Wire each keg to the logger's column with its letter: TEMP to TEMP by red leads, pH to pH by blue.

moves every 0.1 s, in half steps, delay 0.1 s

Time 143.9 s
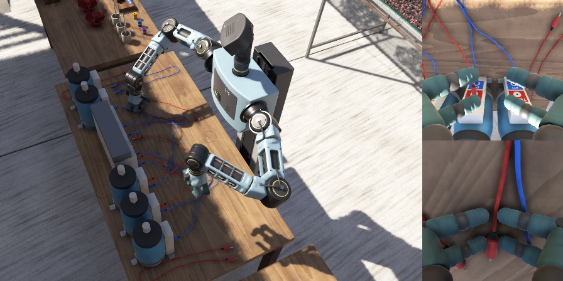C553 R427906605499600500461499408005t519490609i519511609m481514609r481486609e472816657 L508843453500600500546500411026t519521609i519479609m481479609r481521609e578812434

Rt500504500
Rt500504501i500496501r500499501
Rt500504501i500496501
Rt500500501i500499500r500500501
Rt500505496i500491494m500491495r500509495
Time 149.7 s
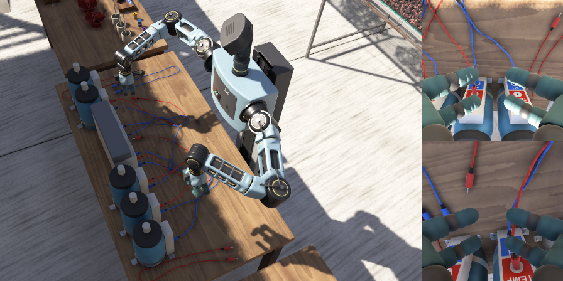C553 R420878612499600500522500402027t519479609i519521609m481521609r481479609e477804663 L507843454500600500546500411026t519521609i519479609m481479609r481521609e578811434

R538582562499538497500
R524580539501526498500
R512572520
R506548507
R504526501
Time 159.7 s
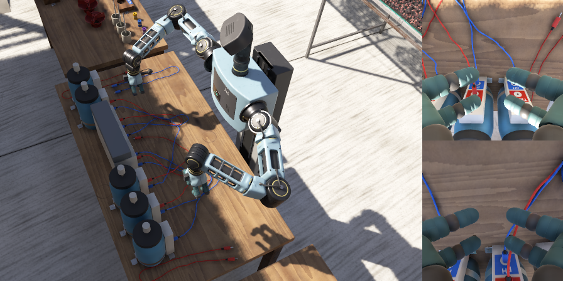C553 R427878612499600500539500408027t519479609i519521609m481521609r481478609e478802667 L507844454500600501546501411026t519521609i519479609m481479609r481521609e576811437

B497452500
B497448500
B497452501
B498461501
B499475500
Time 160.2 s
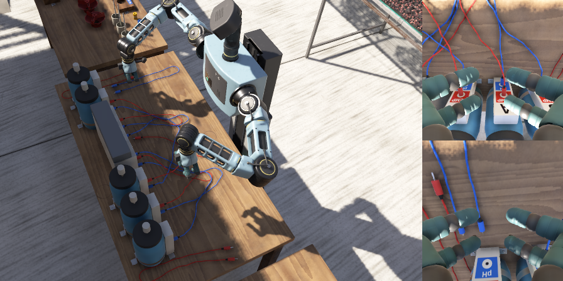C553 R416879637500600499539499408027t519479609i519521609m481521609r481478609e467802690 L496843479500600499546499411026t519521609i519479609m481479609r481521609e566811459

hold
R505496493
hold
hold
hold
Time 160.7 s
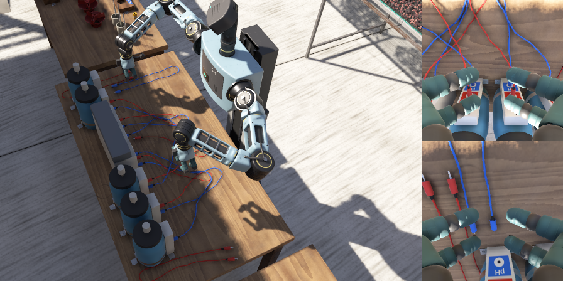C553 R415878638499600500539500408027t519479609i519521609m481521609r481478609e467802692 L495844480500600500546500411026t519521609i519479609m481479609r481521609e565811461

hold
hold
hold
hold
hold
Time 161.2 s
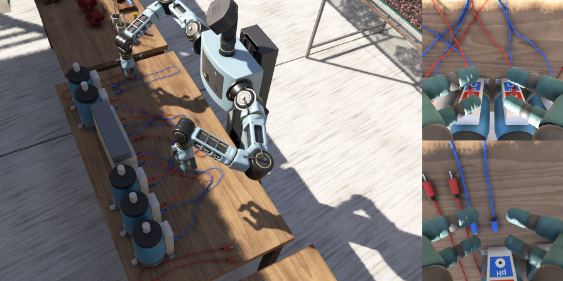C553 R415879639500600500539500408027t519479609i519521609m481521609r481478609e467802692 L495843481500600500546500411026t519521609i519479609m481479609r481521609e565811461

hold
R483518494
R465538485
R448560474
R442572472
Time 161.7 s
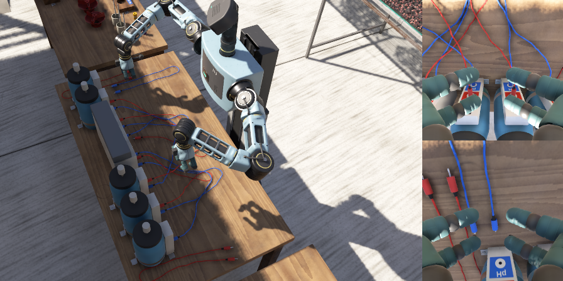C553 R411882638500600500539500408026t519479609i519521609m481521609r481478609e463807689 L495843481500600500546500411026t519521609i519479609m481479609r481521609e565811461

R452574475
R466564483502502501500
R482544491
hold
R499508497499500502500
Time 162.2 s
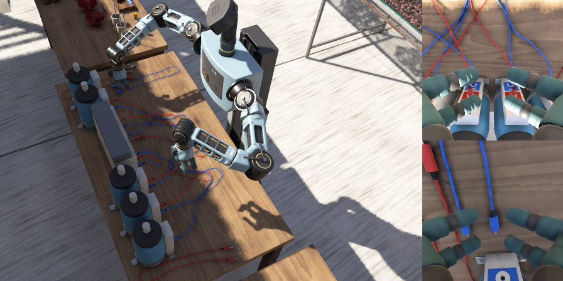C553 R403895634501600500539500408026t519479609i519521609m481521609r481478609e457816682 L495843481500600500546500411026t519521609i519479609m481479609r481521609e565811461

hold
hold
hold
R501520503500492500500t500502499i500497499m500498499r500502499
R503540503500484500500t500506496i500491495m500491495r500509495
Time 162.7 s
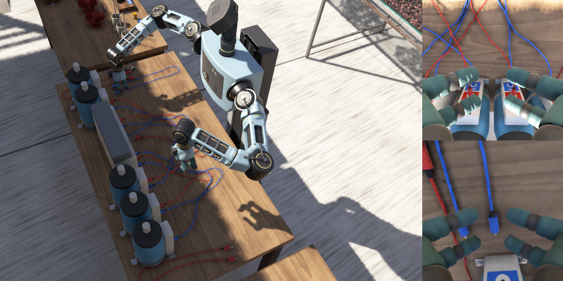C553 R403896634500600500539500408026t519479609i519521609m481521609r481478609e457816682 L495843481500600500546500411026t519521609i519479609m481479609r481521609e565811461

R503552503500480500500t500503498i500496498m500496498r500504498
R504552501500482500500t500507497i500490495m500490495r500510495
R502542501t500498503i500503503m500503503r500498503
R502530501t500498502r500497503
R502516501
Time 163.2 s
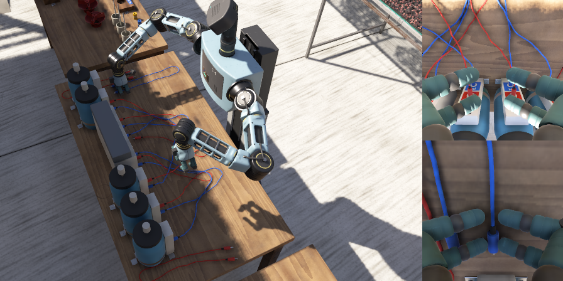C553 R403906634501600500549500413017t519483609i519516608m481516608r481484607e456820680 L495843481500600500546500411026t519521609i519479609m481479609r481521609e565811461

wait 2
R502506501t500498501m500502501r500498501
Ri500503501
Rt500498502m500503502r500498502
Rt500504501i500496501m500496501r500504501
Ri500496501
R502506501500498500500t500504501
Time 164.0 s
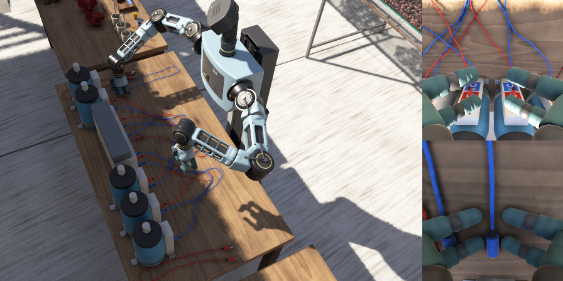C553 R403906634500600500549500413017t519483608i519517608m481517608r481483608e456820680 L495843481500600500546500411026t519521609i519479609m481479609r481521609e565811461

Rt500504501i500496501m500496501r500504501
Rt500504501i500496501m500496501r500502501
R502506501500500500500t500504501i500496501m500501501r500499501
Rt500505500i500495500
Rt500505500i500495500
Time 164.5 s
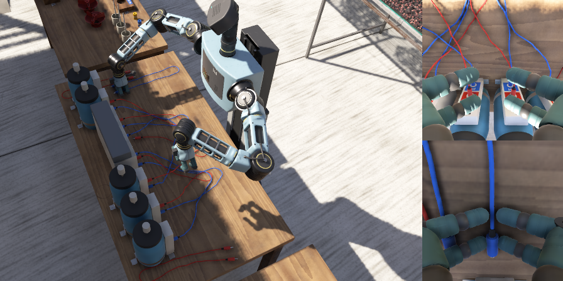C553 R403906634500600500549500413004t519490609i519510609m481513609r481486609e456820680 L495843481500600500546500411026t519521609i519479609m481479609r481521609e565811461

Rt500505501i500496501
Rt500504501i500496501
Rt500499500i500499500m500499500r500501500
Rt500505495i500491493m500490494r500510494
Rt500510491i500484486m500483487r500517487
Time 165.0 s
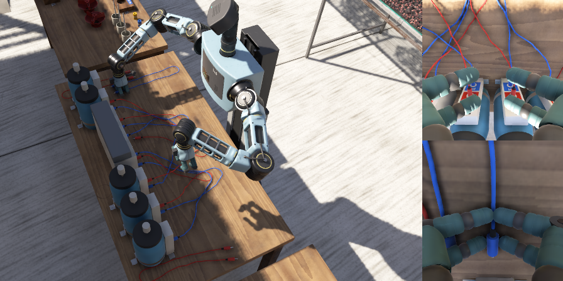C553 R403906634500600500549500413000t519493609i519508609m481514609r481486609e456820680 L495843481500600500546500411026t519521609i519479609m481479609r481521609e565811461

Rt500514487i500480480m500479481r500521481
R503486503t500513489i500481482m500481483r500519483
R503452503
R502414501i500483483
R504382495
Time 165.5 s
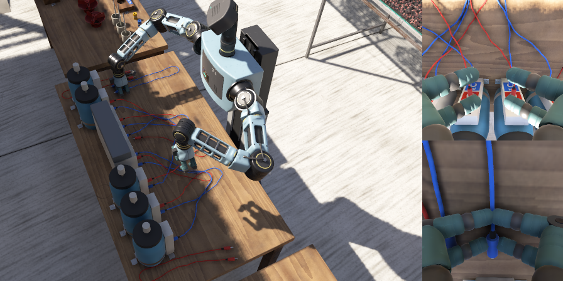C553 R403903634500600500549500413000t519495607i519505607m481511607r481488607e457818681 L495843481500600500546500411026t519521609i519479609m481479609r481521609e565811461

R518380475
R537400441500502500500
R554432409
R566462388
R571480377499502502500
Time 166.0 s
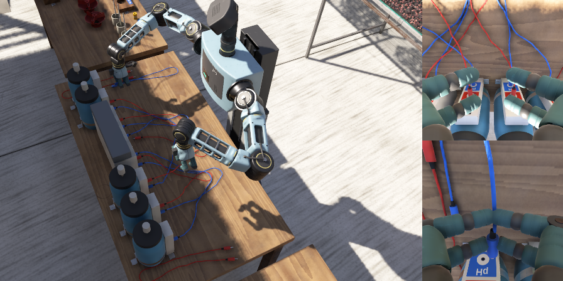C553 R408883625499600500549500413000t519495607i519505607m481511607r481488607e456815682 L495843481500600500546500411026t519521609i519479609m481479609r481521609e565811461

R574492374e464536448
R574496374
R572498373
R573498372497502501500
R573500372
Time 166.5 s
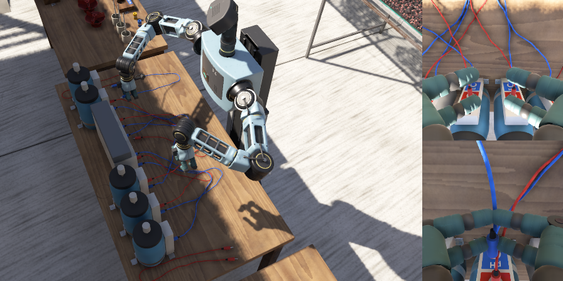C553 R422882599498600500548501412000t519495607i519505607m481511607r481488607e449823669 L495843481500600500546500411026t519521609i519479609m481479609r481521609e565812461

R571498371
R568498372497502501500
R566498371
R567498369
R565502369
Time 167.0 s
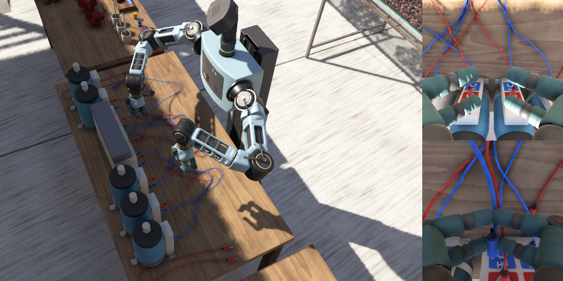C553 R435882573498600499547501411000t519495607i519505607m481511607r481488607e443832646 L495843481500600500546500411026t519521609i519479609m481479609r481521609e565812461

R565506371497500501500
R555528384
R538558407
R512576434
R482572457
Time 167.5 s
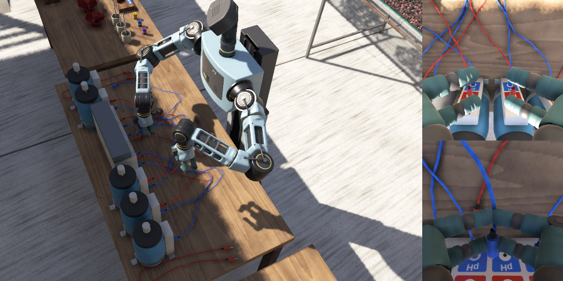C553 R446887549497600500546501411000t519495607i519505607m481511607r481488607e446837624 L495843481500600500546500411026t519521609i519479609m481479609r481521609e565811461

R470552473
R475530488
hold
hold
hold
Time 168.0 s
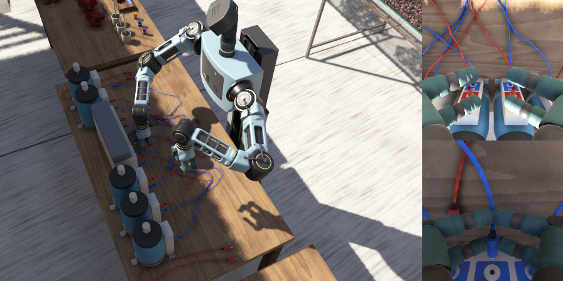C553 R442896544497600499547500411000t519495607i519505607m481511607r481488607e447838621 L495843481500600500546500411026t519521609i519479609m481479609r481521609e565811461

hold
hold
hold
R483498494
R469496486501498498500
R462496481501498496500
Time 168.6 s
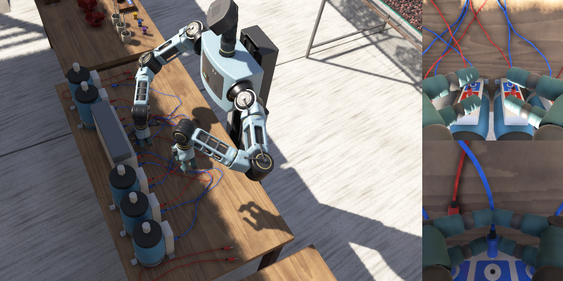C553 R440896543497600499547500412000t519495607i519505607m481511607r481488607e447838620 L495843481500600500546500411026t519521609i519479609m481479609r481521609e565811461

R465496485
R473498487501498498500
R478498491
R479498492
R479498492
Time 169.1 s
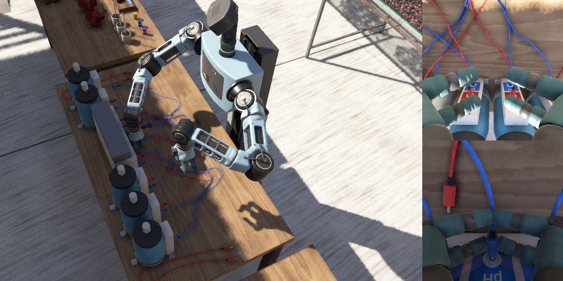C553 R434896540499600500548500412000t519495607i519505607m481511607r481488607e447836616 L495843481500600500546500411026t519521609i519479609m481479609r481521609e565811461

R476498489
R473500487
R473500487
R481500493
R492498499
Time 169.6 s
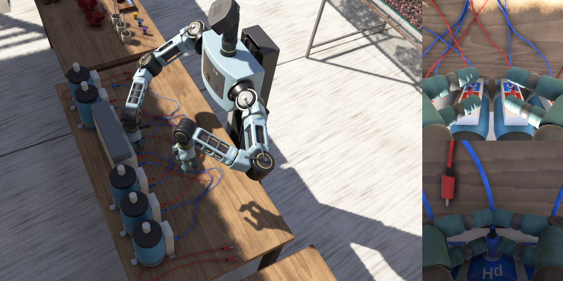C553 R433896539499600499548500412000t519495607i519505607m481511607r481488607e447835614 L496843482500600500546500411026t519521609i519479609m481479609r481521609e565812461

R503500503
R505500504
hold
hold
hold
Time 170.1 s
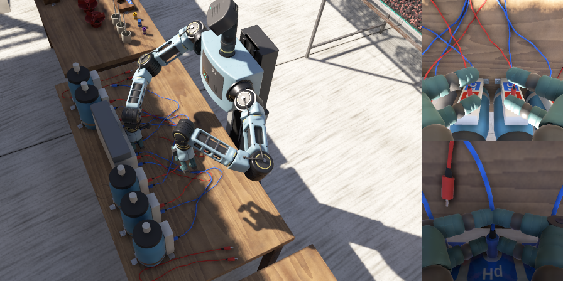C553 R433896539498600499548500412000t519495607i519505607m481511607r481488607e447835615 L495843481500600500546500411026t519521609i519479609m481479609r481521609e565812461

hold
hold
R499498502t500509492i500485486m500483486r500517486 L490516531t500498499i500502499m500503499r500497499
R497498501t500500497i500496494m500493494r500508494 L477534560500502500500t500495497i500507496m500508496r500492496
Rt500488501i500510500m500505500r500495500 L464554589500510500500t500498499i500504498m500504498r500496498e437534504
R499500502t500484502i500516502m500510502r500491502 L457564608500518500500t500495498i500508496m500508496r500492496e424540507
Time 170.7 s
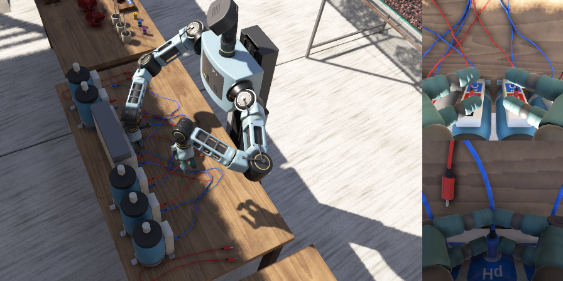C553 R433896539499600499548500412000t519495607i519505607m481511607r481488607e447835615 L494845484500600500546500411022t519519608i519480608m481481609r481519608e563813462

R501498503t500484503i500517503m500511502r500490502 L453570617500528500500t500502502i500498502m500497502r500503502e413544514
R505492504t500491502 L454574621500532500500
R515468510t500498501i500505501m500503501r500497501 L453574623500538500500t500503502
R527442519t500501500i500501500 L453574623501540503500
R539422543i500499500 L453572623501542503500
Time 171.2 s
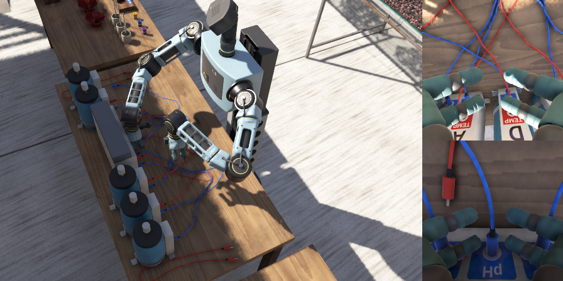C553 R434893539499600499548500412028t519478609i519522609m481522609r481478609e446835616 L484861509501600500527499404021t519519609i519482609m481482609r481518609e541825467

R547414567 L453574623501542503500
R536412591 L453574623502542501500
R519410608 L453574623500540500500
R500414618503502499500 L451574623499538502500
R488420622503502497500 L452574621501536503500
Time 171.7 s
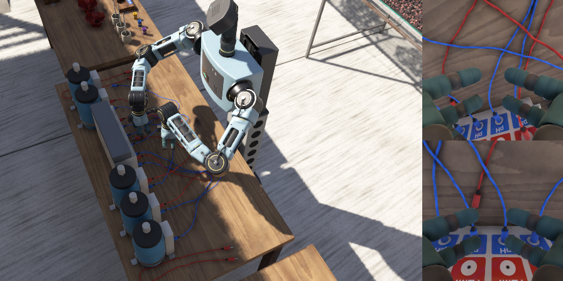C553 R440876554498600498548499412026t519479609i519521609m481521609r481479609e442831633 L474876533501600500499500400022t519519609i519481609m481481609r481519609e523834480

R477432626 L455578618501530503500
R471442630 L459578608501524503500
R466450635 L467576586
R465454636503502499500 L476570562
R466452635 L487548534
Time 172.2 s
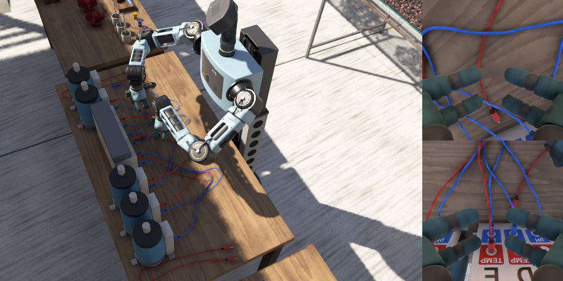C553 R435864580499600499547499412026t519479609i519521609m481521609r481479609e443824657 L465892555501600499481499402022t519519609i519481609m481481609r481519609e512840496

R469446632 L494526515
R474434623
R479424612
R485420584
R490424554 L503500499
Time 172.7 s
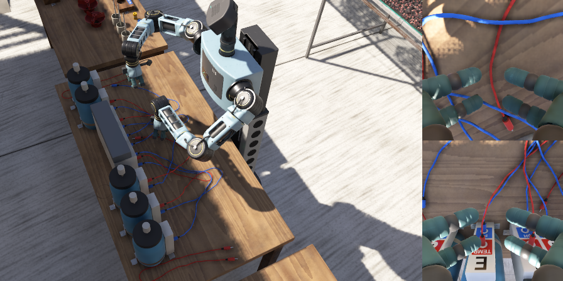C553 R429852605499600499546499411026t519479609i519521609m481521609r481479609e452813677 L464896558500600500481500402022t519519609i519481609m481481609r481519609e512841498

R496446526
hold
hold
hold
hold
